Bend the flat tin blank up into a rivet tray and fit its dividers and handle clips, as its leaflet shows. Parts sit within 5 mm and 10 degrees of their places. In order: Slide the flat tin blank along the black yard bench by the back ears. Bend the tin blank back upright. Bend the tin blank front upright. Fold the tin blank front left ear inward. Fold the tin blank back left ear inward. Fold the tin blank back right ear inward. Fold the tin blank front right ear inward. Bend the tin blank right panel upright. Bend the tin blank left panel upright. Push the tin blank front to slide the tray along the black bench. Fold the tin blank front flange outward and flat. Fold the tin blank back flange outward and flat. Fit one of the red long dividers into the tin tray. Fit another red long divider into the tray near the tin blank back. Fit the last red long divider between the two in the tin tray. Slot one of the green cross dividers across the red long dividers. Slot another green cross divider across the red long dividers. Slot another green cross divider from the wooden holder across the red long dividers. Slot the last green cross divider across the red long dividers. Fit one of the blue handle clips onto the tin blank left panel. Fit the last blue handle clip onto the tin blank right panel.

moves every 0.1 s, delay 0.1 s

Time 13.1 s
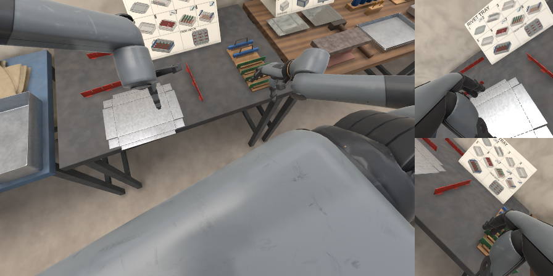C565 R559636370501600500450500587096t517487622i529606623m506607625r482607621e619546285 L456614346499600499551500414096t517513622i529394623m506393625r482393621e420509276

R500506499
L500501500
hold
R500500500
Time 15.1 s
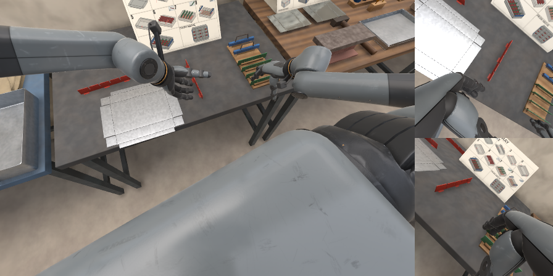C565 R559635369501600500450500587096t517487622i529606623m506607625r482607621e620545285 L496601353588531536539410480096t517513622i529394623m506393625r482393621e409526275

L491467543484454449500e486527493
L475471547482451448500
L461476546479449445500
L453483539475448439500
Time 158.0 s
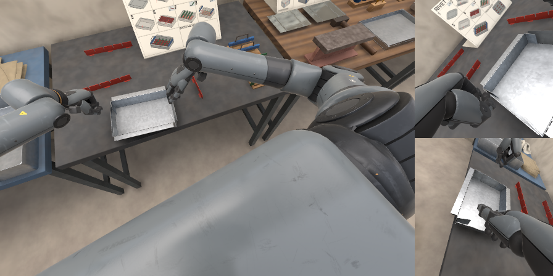C565 R486633358525597498404526507000t567595579i527581604m506585611r484579605e578581323 L400635338499600491492491401000t537437603i525457564m506459564r487462559e382552236

hold
L500500499
L500499498
L500499497
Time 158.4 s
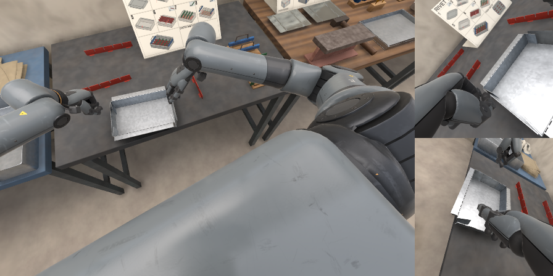C565 R486633358526597498404526507000t567595579i527581604m506585611r484579605e578581323 L400635338499600491492491401000t537437603i525457564m506459564r487462559e382552236

hold
hold
hold
Lt501498499i500503505m500501501
Lt512490496i499496531m500503515r500502506
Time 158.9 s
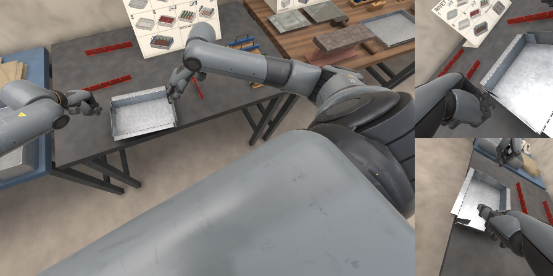C565 R486633358526597498404526507000t567595579i527581604m506585611r484579605e578581323 L400634337499600491492491401000t537437603i525457564m506459564r487462559e382552235

Lt521478488i502459554m500480551r500495537
Lt520469479i508407532m500425556r497452560
Lt508469475i509407499m500393522r492404537
Lt496479482m500416490r492406502
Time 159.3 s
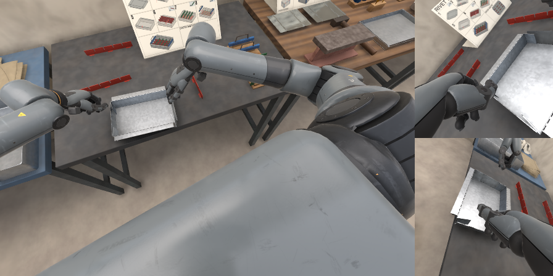C565 R486633358526597498404526507000t567595579i527581604m506585611r484579605e578581323 L400634337499600491492491401000t563412588i529392618m506415626r486439615e382552236

Lt495491492m500462481
Lt498499500i500497497m500492494
Lt500505506i499507507m500518510r501506504
Lt495512513i498516514m500574513r505553517
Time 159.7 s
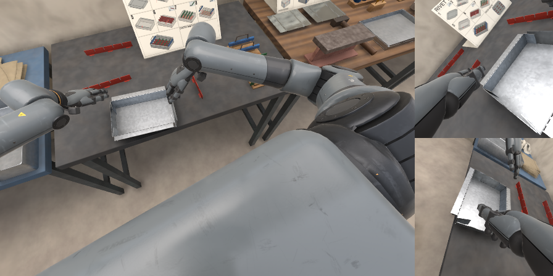C565 R486633358526597498404526507000t567595579i527581604m506585611r484579605e578581323 L400634337499600491492491401025t559399576i533360599m506356609r479362604e382552236

Lt486518516i498521516m500600475r508593491
Lt480518512i498522514m500575442r507583452
Lt484512507r503543445
Lt490505501i499508504
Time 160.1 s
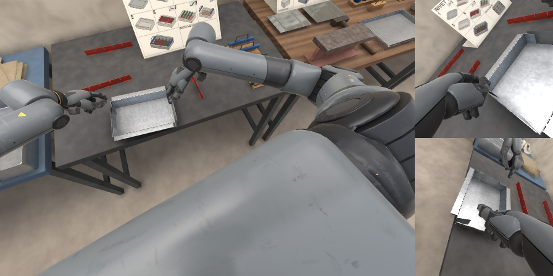C565 R486633358526597498404526507000t567595579i527581604m506585611r484579605e578581323 L400634337499600491492491401000t542417593i530384618m506460578r487462582e382552235

Lt496504502m500500494
Lt498503501i500502501r500499494
Ri500503502 Lr500499495
Rt498502499i501517508m500509505r500503503
